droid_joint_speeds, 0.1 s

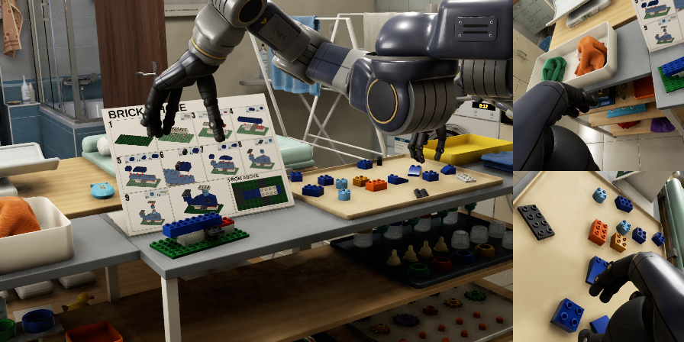R joints 91 69 -65 54 96 -101 -94, 338 -578 66, 0 1 -100, 56 83 1, 39, tips 15 20 124, 24 73 125, 7 74 125, -10 40 66, -21 39 59. L joints -24 101 60 115 -74 -112 -83, 400 332 292, 0 0 -100, -100 0 0, 96, tips 15 12 123, 21 -106 124, 4 -106 125, -13 -107 122, -28 -104 102. Torso joints 579. Base. Camera -277 1101 487, 56 -79 -25, -82 -57 -3

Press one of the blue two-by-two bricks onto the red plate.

[0.13, -0.13, -0.04, 0.18, -0.08, 0.06, -0.01, 0.60, 0.000, 0.000, 0.000, 0.000, 0.000, 0.000, 0.000, 0.000, 0.000, 0.000, 0.000, 0.000, 0.000, 0.000, 0.000, 0.00, 0.00, 0.00, 0.00, 0.00, 0.00, 0.00, 0.00, 0.000, 0.000, 0.000, 0.000, 0.000, 0.000, 0.000, 0.000, 0.000, 0.000, 0.000, 0.000, 0.000, 0.000, 0.000, -0.001, 0.000, 0.000, 0.00]
